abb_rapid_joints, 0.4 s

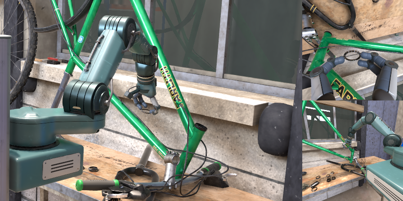R joints 28 -47 36 81 7 39 -71, 629 112 253, 36 21 -91, 3 97 24, 29, tips 0 -24 109, 10 22 109, -10 16 108. Torso joints 695. Camera -670 -1009 604, 75 64 -18, 66 -75 6
MoveAbsJ [27.7,-47.3,36.0,81.0,7.1,38.8,-70.6], vmax, fine, tool0;
g_MoveTo 28.7;
Set_thumb [0.0,-23.7,109.2];
Set_index [9.7,22.2,109.5];
Set_middle [-9.7,16.5,108.4];
Set_torso [694.7];

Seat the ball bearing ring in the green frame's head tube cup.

MoveAbsJ [32.7,-39.6,37.0,73.9,13.6,45.9,-77.9], vmax, fine, tool0;
g_MoveTo 13.6;
Set_thumb [0.0,-20.7,108.0];
Set_index [9.7,16.7,107.3];
Set_middle [-9.7,16.3,108.5];
